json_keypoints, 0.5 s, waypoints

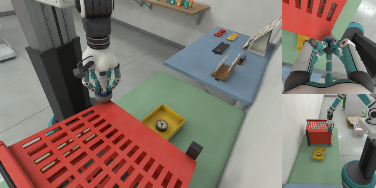R 485 -273 309, 0 0 -100, -71 70 0, 22, tips 0 -18 146, 18 -6 145, 11 15 146, -11 16 146, -18 -6 146. Base. Camera 758 -585 658, -29 68 -67, 88 47 9
{"arm": {"points": [484.2, -273.1, 429.4, 499.3, -287.5, 309.4, 469.8, -258.2, 309.4], "thumb": [0.0, -18.2, 145.6], "index": [18.2, -5.7, 144.7], "middle": [11.0, 15.4, 145.7], "ring": [-11.2, 15.6, 145.6], "little": [-18.0, -5.7, 145.5]}, "base": [0.0, 0.0, 0.000]}

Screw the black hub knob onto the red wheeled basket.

{"arm": {"points": [483.8, -272.9, 426.4, 490.9, -284.2, 306.4, 477.2, -261.3, 306.4], "thumb": [0.0, -4.5, 138.3], "index": [3.2, 0.8, 135.8], "middle": [0.0, -1.6, 133.8], "ring": [-0.9, -0.5, 135.3], "little": [-1.8, 1.0, 136.2]}, "base": [-0.1, 0.1, 0.000]}
